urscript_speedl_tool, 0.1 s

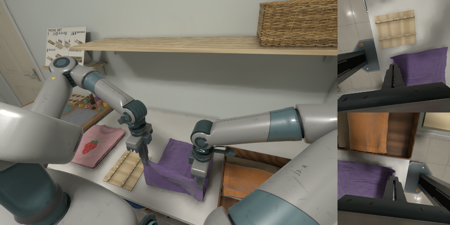R 87 585 370, 0 100 0, -37 0 -93, 5. L -142 561 481, 0 100 0, 37 0 93, 3. Base. Camera 1533, -4 54 84, 100 7 0

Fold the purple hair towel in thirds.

speedl(in_tool([-0.002, 0.019, 0.009, -0.10, -0.01, 0.00]), a=5) # right
rq_move(250) # right
speedl(in_tool([-0.004, -0.020, 0.009, 0.06, 0.00, 0.00]), a=5) # left
rq_move(254) # left
set_base([0.000, 0.000, 0.00])
